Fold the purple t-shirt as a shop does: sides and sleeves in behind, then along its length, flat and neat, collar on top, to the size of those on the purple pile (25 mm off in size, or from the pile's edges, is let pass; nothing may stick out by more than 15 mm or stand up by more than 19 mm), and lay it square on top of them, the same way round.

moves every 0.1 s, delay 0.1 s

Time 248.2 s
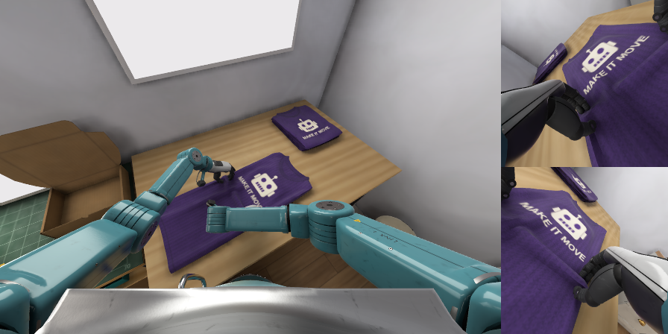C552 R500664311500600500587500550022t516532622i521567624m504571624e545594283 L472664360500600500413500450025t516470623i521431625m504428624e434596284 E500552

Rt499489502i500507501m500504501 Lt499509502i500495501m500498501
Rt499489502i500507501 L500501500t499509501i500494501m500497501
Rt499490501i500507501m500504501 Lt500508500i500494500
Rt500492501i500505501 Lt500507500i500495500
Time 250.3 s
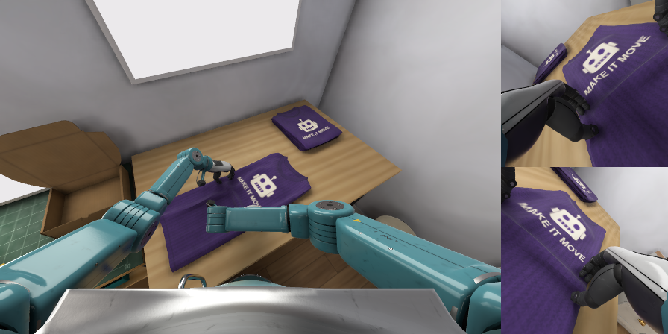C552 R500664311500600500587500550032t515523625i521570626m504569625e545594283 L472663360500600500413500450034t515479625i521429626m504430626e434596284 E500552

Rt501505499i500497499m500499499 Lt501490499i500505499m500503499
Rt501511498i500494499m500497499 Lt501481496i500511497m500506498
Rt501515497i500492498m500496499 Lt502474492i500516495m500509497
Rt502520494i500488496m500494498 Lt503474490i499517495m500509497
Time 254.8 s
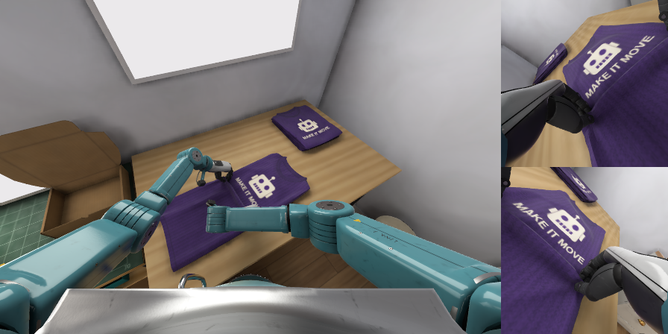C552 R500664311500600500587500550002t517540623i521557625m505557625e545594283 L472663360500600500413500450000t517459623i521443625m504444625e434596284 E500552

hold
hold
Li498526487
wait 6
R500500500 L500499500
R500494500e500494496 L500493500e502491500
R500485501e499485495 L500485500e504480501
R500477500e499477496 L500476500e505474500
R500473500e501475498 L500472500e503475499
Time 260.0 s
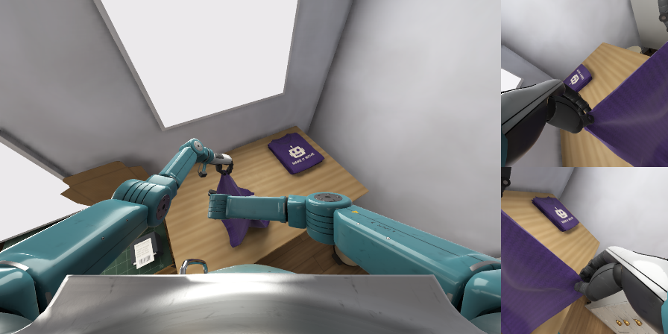C552 R500663319500600500587500550002t517540623i521557625m505557625e544592287 L472662369500600500413500450000t517459623i521443625m504444625e442588294 E500552

R500479499e500479500 L500479500e501477501
R500478500e500478500 L500478500e500478500
R500478500e500478500 L500478499e500478500
R500477500e500478500 L500477500e501478500
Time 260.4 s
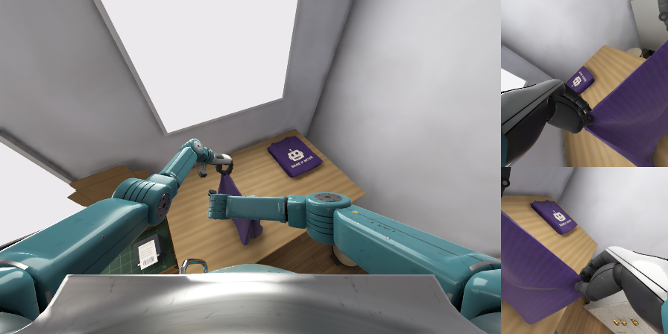C552 R500663319500600500587500550002t517540623i521557625m505557625e544592287 L472662369500600500413500450000t517459623i521443625m504444625e442587294 E500552

R500478500e500478500 L500478500e501477501
R500479500e500478500 L500478500e501477501
R500480500e499478499 L500479500e501476502
R500483500e498479498 L501483500e503471506
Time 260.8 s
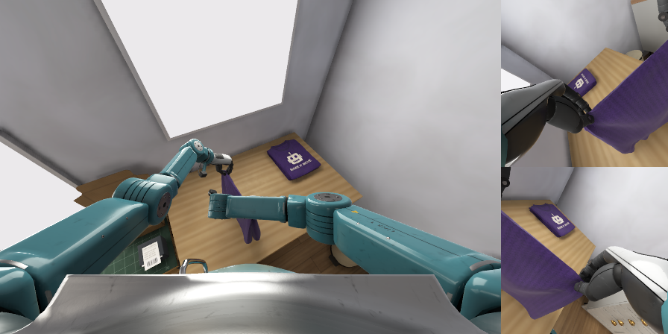C552 R500663320500600500587500550002t517540623i521557625m505557625e544592287 L472662369500600500413500450000t517459623i521443625m504444625e442587295 E500552

R500487500e498484498 L500488500e503475506
R500492500e499491499 L500492500e502486503
Re501497501 Le501497501
hold
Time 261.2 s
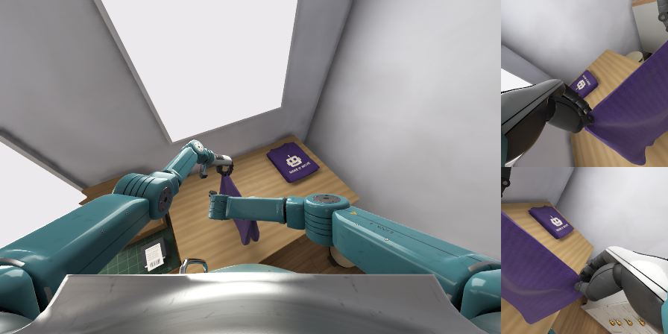C552 R500665320500600500587500550002t517540623i521557625m505557625e543592286 L472664369500600500413500450000t517459623i521443625m504444625e443585296 E500552

hold
hold
hold
hold
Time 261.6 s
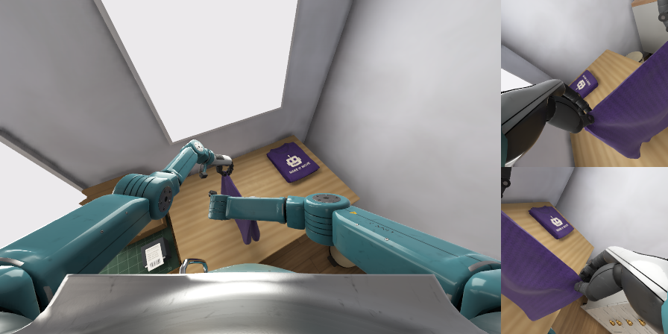C552 R500664320500600500587500550002t517540623i521557625m505557625e543592286 L472664369500600500413500450000t517459623i521443625m504444625e443585296 E500552

hold
hold
hold
hold
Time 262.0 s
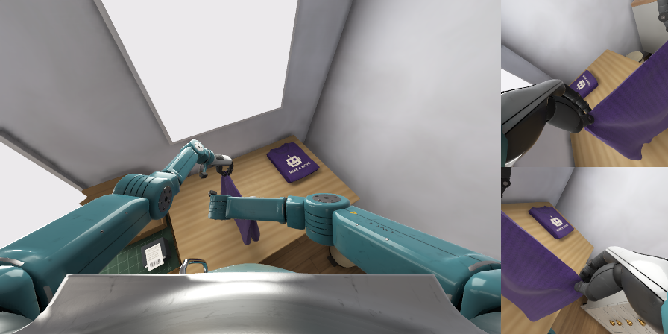C552 R500664320500600500587500550002t517540623i521557625m505557625e543592286 L472664369500600500413500450000t517459623i521443625m504444625e443585296 E500552

hold
hold
hold
hold
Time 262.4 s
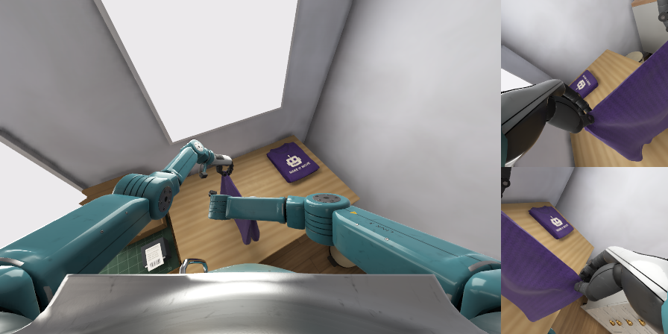C552 R500664320500600500587500550002t517540623i521557625m505557625e543592287 L472664369500600500413500450000t517459623i521443625m504444625e443585296 E500552

hold
hold
hold
hold
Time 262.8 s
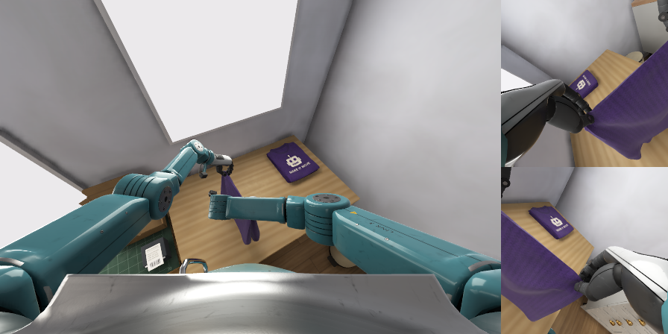C552 R500664320500600500587500550002t517540623i521557625m505557625e543592286 L472664369500600500413500450000t517459623i521443625m504444625e443585296 E500552

hold
hold
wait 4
Le495499501
hold
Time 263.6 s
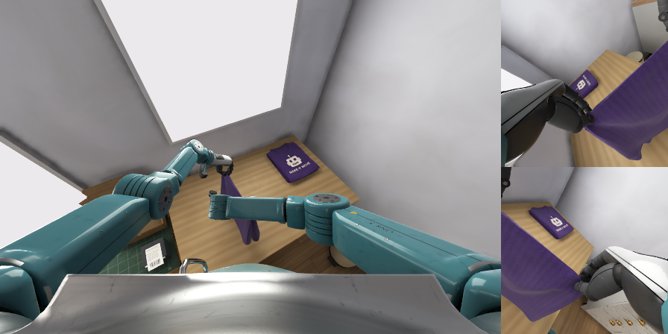C552 R500664320500600500587500550002t517540623i521557625m505557625e543592286 L472664369500600500413500450000t517459623i521443625m504444625e443585296 E500552

Le493498502
hold
Le494498502
hold
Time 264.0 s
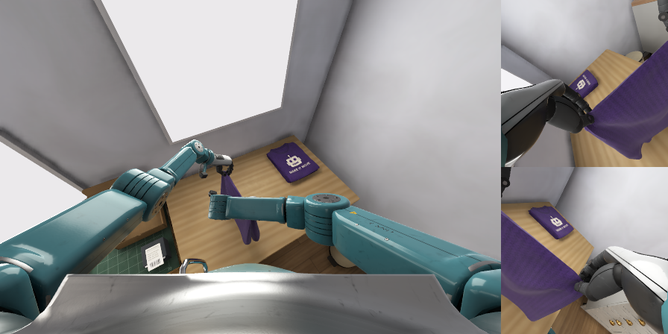C552 R500664320500600500587500550002t517540623i521557625m505557625e543592286 L472664369500600500413500450000t517459623i521443625m504444625e441584297 E500552

Le494497503
hold
Le495496503
hold
